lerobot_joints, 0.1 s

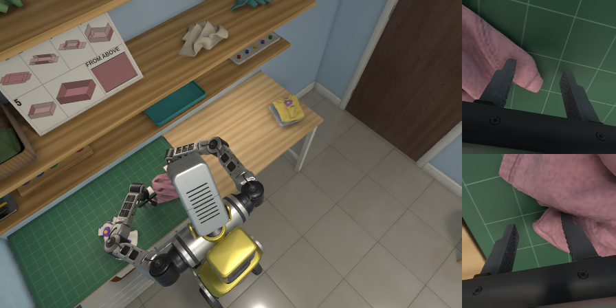R joints 84 14 -118 60 -78 60 -135, 534 -99 789, 0 5 -100, 2 100 5, 52. L joints 62 25 -80 75 -112 79 -131, 493 111 788, 0 -6 -100, 2 100 -6, 54. Torso joints 420. Base. Camera -257 132 2303, 39 -32 -86, -66 -75 -3
{"right_j1.pos": 83.6, "right_j2.pos": 13.7, "right_j3.pos": -117.9, "right_j4.pos": 59.7, "right_j5.pos": -77.5, "right_j6.pos": 59.7, "right_j7.pos": -135.1, "right_grip.pos": 47, "left_j1.pos": 62.3, "left_j2.pos": 24.8, "left_j3.pos": -80.4, "left_j4.pos": 75.4, "left_j5.pos": -111.5, "left_j6.pos": 79.0, "left_j7.pos": -131.3, "left_grip.pos": 49, "t1.pos": 419.9, "forward.pos": 0.0, "left.pos": 0.0, "turn_left.pos": 0.0}

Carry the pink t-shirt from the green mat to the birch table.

{"right_j1.pos": 81.9, "right_j2.pos": 12.8, "right_j3.pos": -117.8, "right_j4.pos": 57.3, "right_j5.pos": -77.7, "right_j6.pos": 58.9, "right_j7.pos": -136.1, "right_grip.pos": 47, "left_j1.pos": 61.4, "left_j2.pos": 24.1, "left_j3.pos": -80.9, "left_j4.pos": 73.4, "left_j5.pos": -112.1, "left_j6.pos": 77.5, "left_j7.pos": -132.2, "left_grip.pos": 47, "t1.pos": 419.9, "forward.pos": 0.0, "left.pos": 0.0, "turn_left.pos": 0.0}
